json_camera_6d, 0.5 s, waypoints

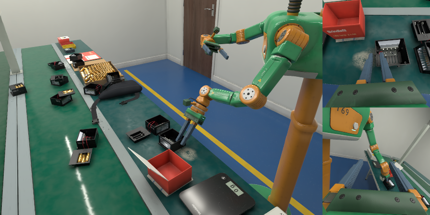R 269 -249 1096, 11 54 -83, -95 -19 -24, 80. L 83 140 976, -48 87 5, -61 -38 70, 19. Camera 640, -4 -87 -49
{"right": {"position": [0.269, -0.249, 1.096], "rotation": [0.288, -0.819, -0.496, -0.952, -0.187, -0.242], "gripper": 0.080}, "left": {"position": [0.083, 0.140, 0.976], "rotation": [-0.633, -0.308, -0.711, -0.605, -0.376, 0.702], "gripper": 0.019}}

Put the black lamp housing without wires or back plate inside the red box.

{"right": {"position": [0.269, -0.249, 1.096], "rotation": [0.288, -0.819, -0.496, -0.952, -0.188, -0.243], "gripper": 0.080}, "left": {"position": [0.083, 0.141, 0.976], "rotation": [-0.634, -0.308, -0.710, -0.606, -0.373, 0.703], "gripper": 0.007}}
